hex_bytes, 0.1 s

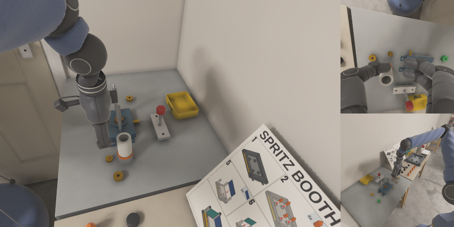R -155 454 395, -5 99 15, -34 -16 93, 27, tips 0 -26 158, 15 24 160, -15 24 160. Base. Camera 578, 6 68 73, 100 -8 0

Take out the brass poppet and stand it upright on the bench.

80D7C18A28107E38C3D38800800800800800800800800800800800800
